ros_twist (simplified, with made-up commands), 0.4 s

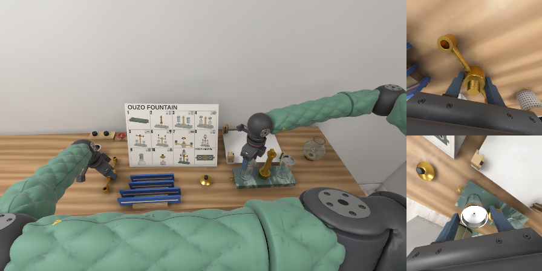R 481 313 128, 1 0 -100, 80 -60 1, 68. L 442 925 25, 22 -14 -97, 53 85 0, 46. Base. Camera -89 486 816, 72 3 -69, 7 -100 2

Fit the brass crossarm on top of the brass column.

right_twist: {linear: {x: 0.046, y: -0.029, z: 0.086}, angular: {x: 0.00, y: 0.00, z: 0.00}}
right_gripper: {position: 0.080}
left_twist: {linear: {x: -0.004, y: -0.028, z: 0.152}, angular: {x: 0.00, y: 0.00, z: -0.22}}
left_gripper: {position: 0.037}
cmd_vel: {linear: {x: 0.000, y: 0.000}, angular: {z: 0.000}}
